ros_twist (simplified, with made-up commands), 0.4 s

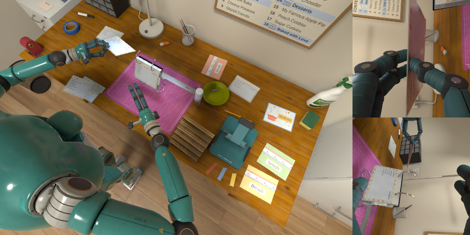R 397 -123 284, 46 88 -15, 17 8 98, 120, tips 0 -69 145, 12 68 146, -12 68 147. L 559 219 238, 84 -54 -11, -13 0 -99, 0, tips 0 5 144, 12 -8 147, -12 -5 147. Base. Camera 218 -458 948, 28 20 -94, 55 -83 -1

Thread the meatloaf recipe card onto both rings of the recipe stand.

right_twist: {linear: {x: 0.000, y: 0.000, z: 0.000}, angular: {x: 0.00, y: 0.00, z: 0.00}}
right_gripper: {position: 0.120}
right_thumb: {thumb_x: 0.000, thumb_y: 0.000, thumb_z: 0.000}
right_index: {index_x: 0.000, index_y: 0.000, index_z: 0.000}
right_middle: {middle_x: 0.000, middle_y: 0.000, middle_z: 0.000}
left_twist: {linear: {x: -0.248, y: -0.012, z: -0.134}, angular: {x: -0.07, y: -0.37, z: 0.01}}
left_gripper: {position: 0.000}
left_thumb: {thumb_x: 0.000, thumb_y: 0.000, thumb_z: 0.000}
left_index: {index_x: 0.000, index_y: 0.000, index_z: 0.000}
left_middle: {middle_x: 0.000, middle_y: 0.004, middle_z: -0.004}
cmd_vel: {linear: {x: 0.000, y: 0.000}, angular: {z: 0.000}}
